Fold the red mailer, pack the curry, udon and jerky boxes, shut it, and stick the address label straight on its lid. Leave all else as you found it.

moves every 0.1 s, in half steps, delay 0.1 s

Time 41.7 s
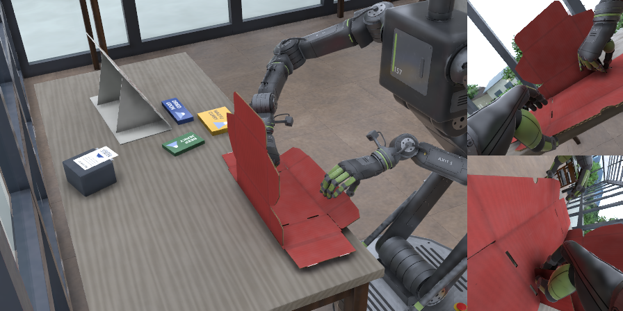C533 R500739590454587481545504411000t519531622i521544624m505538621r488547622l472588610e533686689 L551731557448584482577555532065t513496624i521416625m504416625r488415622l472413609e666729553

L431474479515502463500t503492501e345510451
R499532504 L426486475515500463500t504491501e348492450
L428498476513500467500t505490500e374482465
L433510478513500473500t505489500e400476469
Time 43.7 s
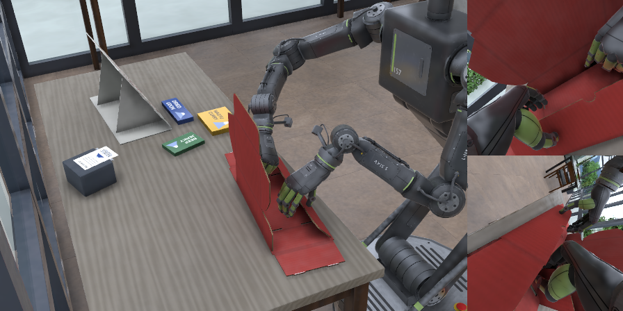C533 R500739589454587480545504411000t519531621i521545624m505539621r488547622l472588610e533686689 L525734548490599499593510536059t516490624i521416625m504416625r488415622l472413609e616725537

hold
hold
hold
hold
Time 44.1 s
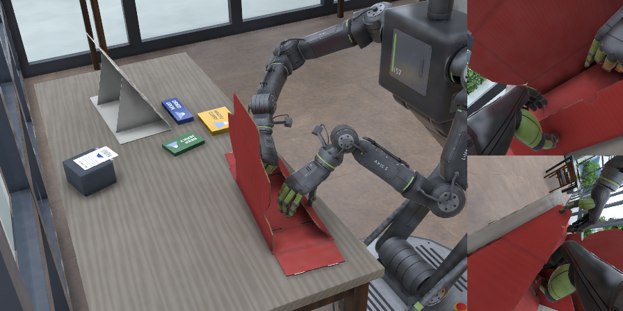C533 R500739589454587480545504411000t519531621i521545624m505539621r488547622l472588610e533686689 L525734548490599499593510536061t515492624i521416625m504416625r488415622l472413609e616725537

hold
hold
Lt499498500
hold
hold
hold
Lt499497500
hold
hold
hold
Lt500497500
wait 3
L500504496t500496500
L513494501
L528482507
L547476517
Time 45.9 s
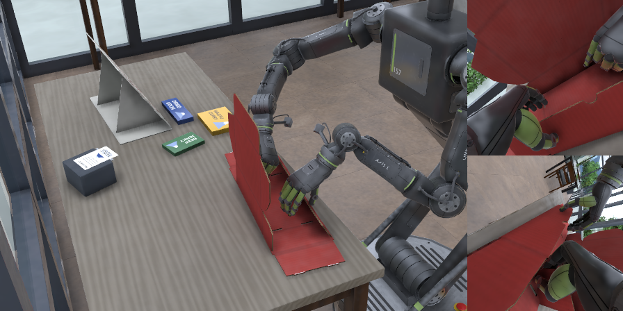C533 R500739589454587480545504411000t519531621i521545624m505539621r488547622l472588610e533686689 L528732549490599499593510536060t515491624i521416625m504416625r488415622l472413609e617725537

L560480522
L564494523
L557508520t500501500
L545518518t500503500
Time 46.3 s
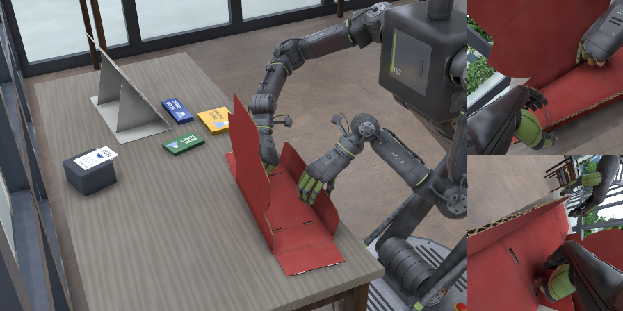C533 R500739589454587480545504411000t519531621i521545624m505539621r488547622l472588610e533686689 L540729554489599498592510537057t515488624i521416625m504416625r488415622l472413609e623727538

L533520513
L517512505
L504504501
hold
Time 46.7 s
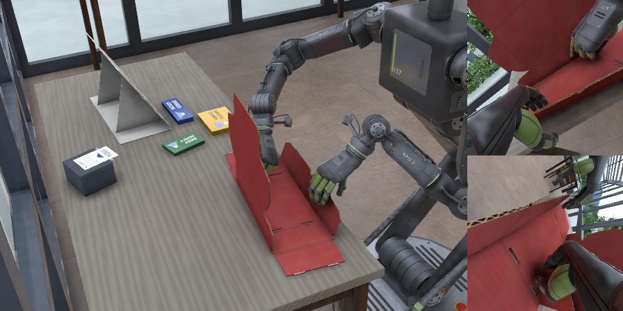C533 R500739589454587480545504411000t519531621i521545624m505539621r488547622l472588610e533686689 L547732556490599498592510537060t515490624i521416625m504416625r488415622l472413609e631729539

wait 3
L494502498
L492504499
L494504500
hold
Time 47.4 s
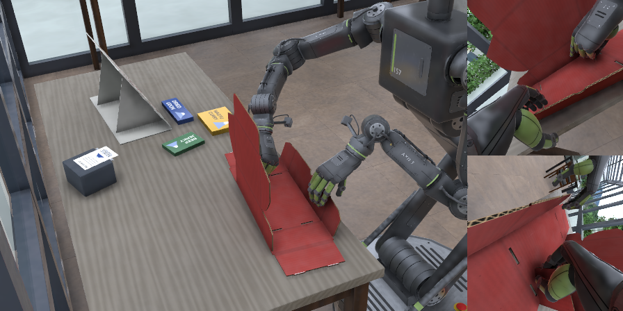C533 R500739589454587480545504411000t519531621i521545624m505539621r488547622l472588610e533686689 L546732556490599498592510537060t515490624i521416625m504416625r488415622l472413609e631729539

hold
L457486479498514499500
L419472461496524499500
L410476462496518499500
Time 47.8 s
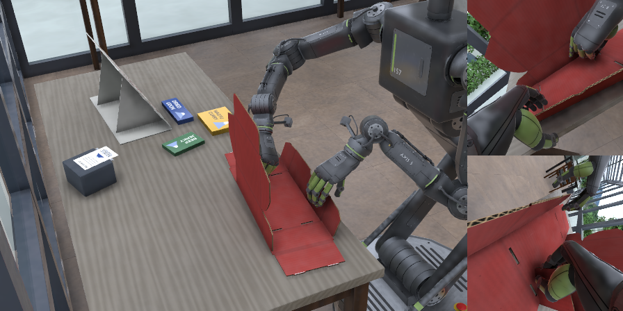C533 R500739589454587480545504411000t519531621i521546624m505539621r488547622l472588610e533686689 L543732554490599498594510533060t515491624i521416625m504416625r488415622l472413609e628728538

L422490473
L434504482
L446514485t499496500
L456520487
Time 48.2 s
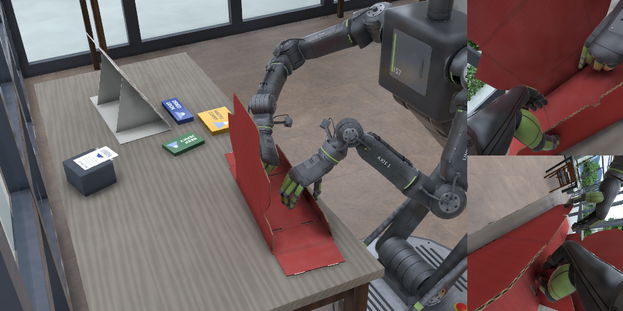C533 R500739589454587480545504411000t519531621i521546624m505539621r488547622l472588610e533686689 L526729548491600497596509525064t515495624i521416625m504416625r488415622l472413609e615723535

L467520491t500493501
L477516493t500491501
L484514496t500490500
L491512496500500500500t500487500
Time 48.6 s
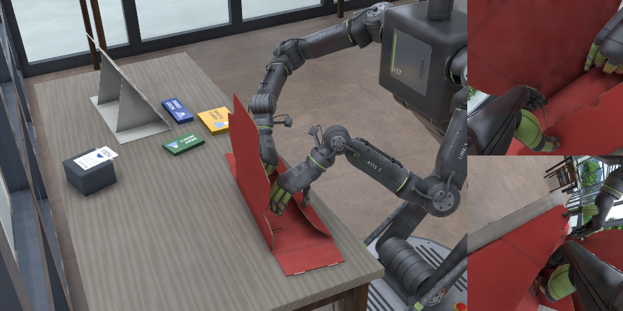C533 R500739589454587480545504411000t519531621i521546624m505539621r488547622l472588610e533686689 L520732547491600498596510526067t515498624i521416625m504416625r488415622l472413609e612722535

Lt500484500
Lt501483500
Lt501481500
Lt501480500
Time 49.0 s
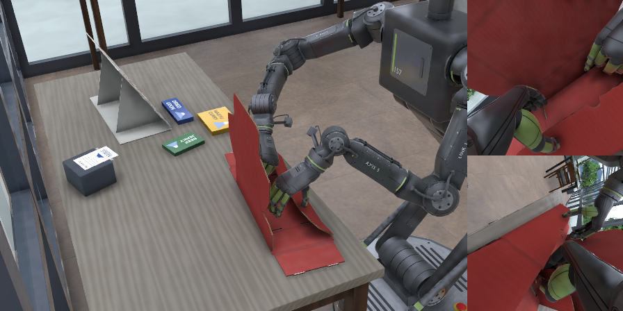C533 R500739589454587480545504411000t519531621i521546624m505539621r488547622l472588610e533686689 L519733547492600498596509525067t514498624i521416625m504416625r488415622l472413609e611722535

Lt501479500
Lt501478500
Lt502479499
Lt503480499
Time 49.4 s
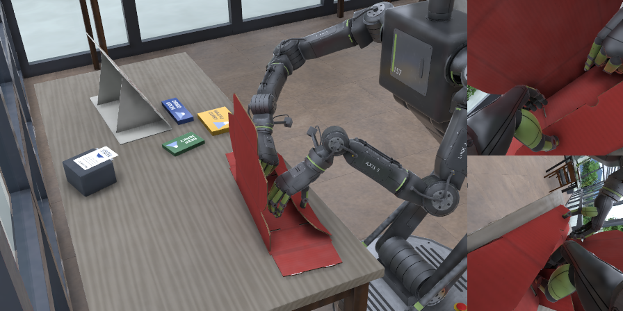C533 R500739589454587480545504411000t519531621i521546624m505539621r488547622l472588610e533686689 L519733546492600498596509525063t513494624i521416625m504416625r488415622l472413609e611722535

hold
Lt504482499
hold
hold
Lt504484499
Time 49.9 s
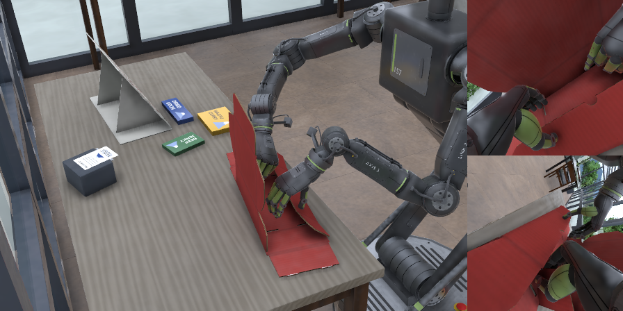C533 R499739589454587481545504411000t519531621i521546624m505538621r488547622l472588610e533686689 L519733546491600498596509525059t514490624i521416625m504416625r488415622l472413609e611722535

Lt505484499
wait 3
Lt505484499
hold
Lt505485499
Lt506485499
hold
L496504500
L507494503
L525482508
L546476514t504489499e527508491
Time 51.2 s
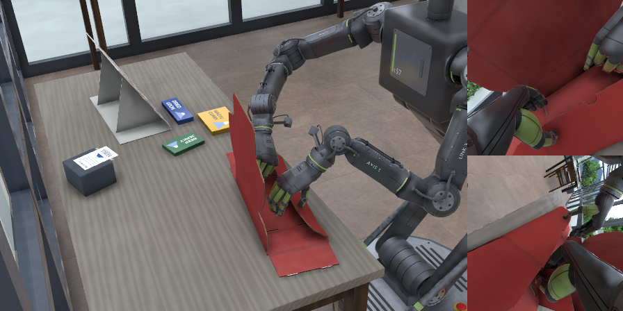C533 R499739589454587481545504411000t520531621i521546624m505538621r488547622l472588610e533686689 L521732547491600498596509525053t517484624i521416625m504416625r488415622l472413609e612722535

L562478518t502496499
L566492518t501501500
L562506516t499504500
L552516514t497508501
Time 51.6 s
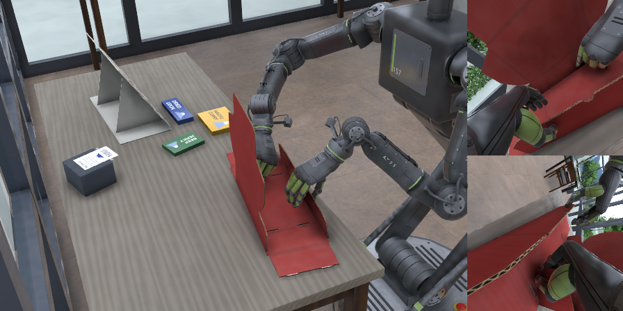C533 R499739589454587481545504411000t520531621i521546624m505538621r488547622l472588610e533686689 L533729550490599497596510525048t519478624i521416625m504416625r488415622l472413609e618724534

L539518511t496510501
L521512506t497509501
hold
hold
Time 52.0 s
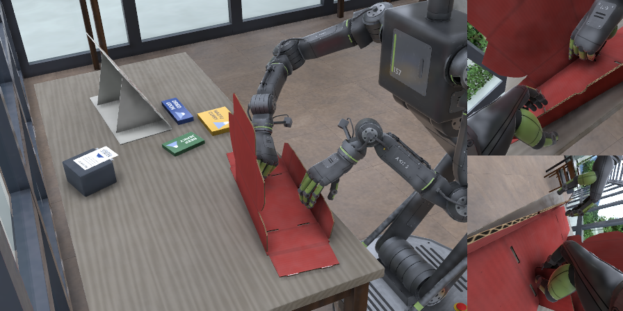C533 R499739589454587481545504411000t520531621i521546624m505538621r488547622l472588610e533686689 L540731552490599498596510525058t516489625i521416625m504416625r488415622l472413609e627727534

hold
L496514449503504488500
L496530402506508481500
L499540388504506484500
L501540406
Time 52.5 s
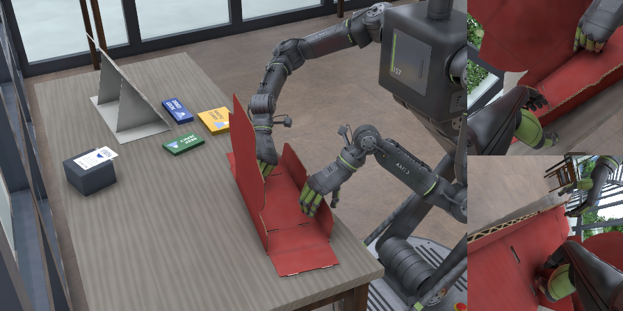C533 R499739589454587481545504411000t520531621i521546624m505538621r488547622l472588610e533686689 L540734542498600499597502523060t515490625i521416625m504416625r488415622l473413609e628724528

L493530435
L482518463
L472508483
L462502492
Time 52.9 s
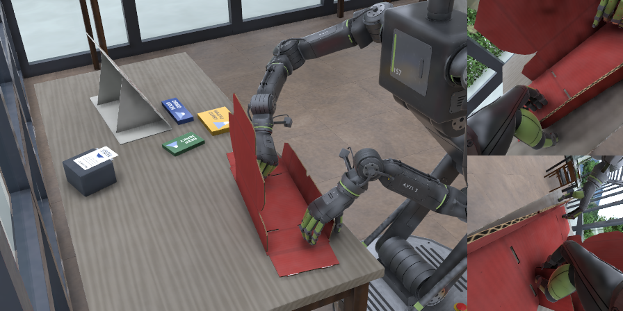C533 R499739589454587481545504411000t520531621i521546624m505538621r488547622l472588610e533686689 L539741527501600500598499522060t515490625i521416625m504416625r488415622l472413609e631722522

L445498493
L429496494t500500499
L426492507
L432490525
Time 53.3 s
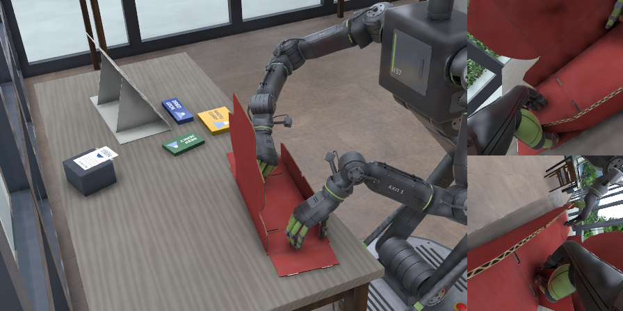C533 R499739589454587481545504411000t520531621i521546624m505538621r488547622l472588610e533686689 L529741525501600500598499522060t515491625i521416625m504416625r488415622l472413609e622720523

L445490541
L458492552t500499500
L473496556
L490496552
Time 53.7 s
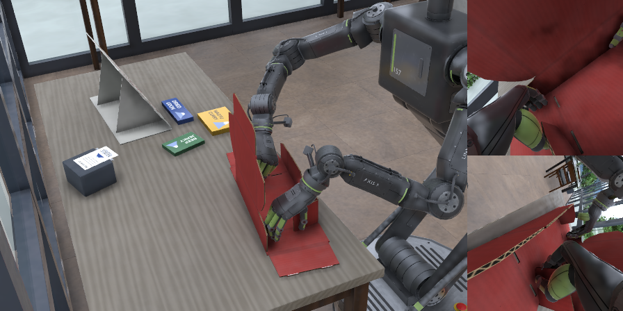C533 R499739589454587481545504411000t520531621i521546624m505538621r488547622l472588610e533686689 L517739533501600500598499522060t515491624i521416625m504416625r488415622l472413609e610718528

L501490546
L506486539t501499501m500499501
L508490533
L509498527e503500499
